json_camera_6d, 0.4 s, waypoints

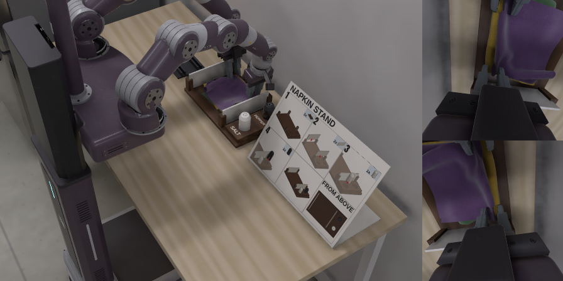R 149 -172 2040, -11 56 82, 85 -37 37, 23. L 83 -250 2114, 10 81 58, -85 37 -37, 23. Base. Camera 1404, 0 -70 -72
{"right": {"position": [0.149, -0.172, 2.040], "rotation": [-0.511, -0.739, 0.438, 0.852, -0.371, 0.369], "gripper": 0.023}, "left": {"position": [0.083, -0.250, 2.114], "rotation": [0.511, 0.460, -0.726, -0.854, 0.369, -0.367], "gripper": 0.023}, "base": [0.000, 0.000, 0.000]}

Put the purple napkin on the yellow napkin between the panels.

{"right": {"position": [0.148, -0.193, 2.015], "rotation": [-0.506, -0.741, 0.442, 0.856, -0.366, 0.366], "gripper": 0.023}, "left": {"position": [0.081, -0.273, 2.090], "rotation": [0.507, 0.467, -0.724, -0.856, 0.370, -0.360], "gripper": 0.023}, "base": [0.000, 0.000, 0.000]}
